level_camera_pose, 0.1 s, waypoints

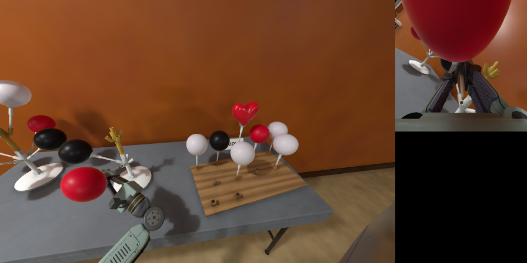R -349 398 336, -82 -37 44, 56 -64 52, 9. Base. Camera 643, 0 52 85, 100 0 0
R413600334418463544556436552009 B500500500

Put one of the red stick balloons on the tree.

R415603336417463542555435552000
